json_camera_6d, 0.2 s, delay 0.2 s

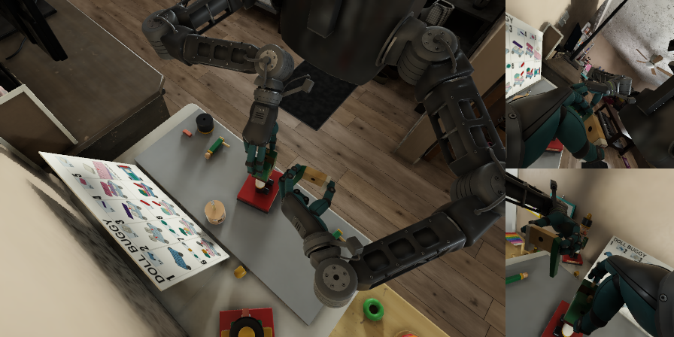R 30 -26 726, 7 67 74, -43 69 -58, 80, tips 15 0 124, 23 96 126, 6 95 125, -10 40 62. L 130 21 639, 41 -68 61, 91 38 -18, 65, tips 14 -5 124, 24 -84 125, 6 -86 126, -10 -43 56. Base. Camera 817, 2 -48 -88
{"right": {"position": [0.030, -0.026, 0.726], "rotation": [0.898, 0.282, -0.337, -0.434, 0.687, -0.583], "gripper": 0.080, "thumb": [0.015, 0.000, 0.124], "index": [0.023, 0.096, 0.126], "middle": [0.006, 0.095, 0.125], "ring": [-0.010, 0.040, 0.062]}, "left": {"position": [0.130, 0.021, 0.639], "rotation": [0.115, -0.629, -0.769, 0.907, 0.383, -0.178], "gripper": 0.065, "thumb": [0.014, -0.005, 0.124], "index": [0.024, -0.084, 0.125], "middle": [0.006, -0.086, 0.126], "ring": [-0.010, -0.043, 0.056]}, "base": [0.000, 0.000, 0.000]}

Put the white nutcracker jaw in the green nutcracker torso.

{"right": {"position": [0.030, -0.026, 0.726], "rotation": [0.898, 0.282, -0.337, -0.434, 0.687, -0.583], "gripper": 0.075, "thumb": [0.015, 0.001, 0.125], "index": [0.024, 0.091, 0.126], "middle": [0.006, 0.092, 0.126], "ring": [-0.010, 0.040, 0.066]}, "left": {"position": [0.130, 0.021, 0.639], "rotation": [0.115, -0.629, -0.769, 0.906, 0.383, -0.178], "gripper": 0.050, "thumb": [0.017, -0.034, 0.121], "index": [0.023, -0.069, 0.124], "middle": [0.006, -0.073, 0.124], "ring": [-0.010, -0.043, 0.056]}, "base": [0.000, 0.000, 0.000]}
